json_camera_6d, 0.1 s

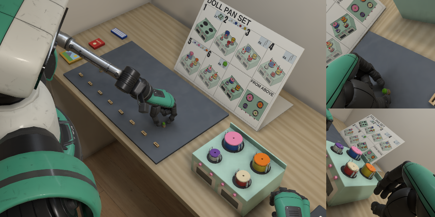R 271 242 1013, 4 25 97, 7 -97 25, 12, tips 15 33 124, 21 60 125, 4 61 125, -12 61 122, -28 63 109. L 3 43 1355, 0 71 71, -95 22 -21, 9, tips 15 -30 124, 15 -64 125, 6 -44 75, -10 -40 66, -22 -39 59. Base. Camera 1029, 0 -70 -71
{"right": {"position": [0.271, 0.242, 1.013], "rotation": [-0.997, -0.059, 0.054, 0.070, -0.967, 0.246], "gripper": 0.012, "thumb": [0.015, 0.033, 0.124], "index": [0.021, 0.060, 0.125], "middle": [0.004, 0.061, 0.125], "ring": [-0.012, 0.061, 0.122], "little": [-0.028, 0.063, 0.109]}, "left": {"position": [0.003, 0.043, 1.355], "rotation": [0.308, 0.670, -0.676, -0.951, 0.220, -0.215], "gripper": 0.009, "thumb": [0.015, -0.030, 0.124], "index": [0.015, -0.064, 0.125], "middle": [0.006, -0.044, 0.075], "ring": [-0.010, -0.040, 0.066], "little": [-0.022, -0.039, 0.059]}, "base": [0.000, 0.000, 0.000]}

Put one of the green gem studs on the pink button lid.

{"right": {"position": [0.271, 0.242, 1.013], "rotation": [-0.997, -0.059, 0.054, 0.070, -0.967, 0.246], "gripper": 0.012, "thumb": [0.015, 0.033, 0.124], "index": [0.021, 0.060, 0.125], "middle": [0.004, 0.061, 0.125], "ring": [-0.013, 0.061, 0.122], "little": [-0.028, 0.063, 0.109]}, "left": {"position": [0.002, 0.044, 1.356], "rotation": [0.316, 0.668, -0.674, -0.949, 0.226, -0.221], "gripper": 0.009, "thumb": [0.015, -0.030, 0.124], "index": [0.015, -0.064, 0.125], "middle": [0.006, -0.044, 0.075], "ring": [-0.010, -0.040, 0.065], "little": [-0.021, -0.040, 0.059]}, "base": [0.000, 0.000, 0.000]}
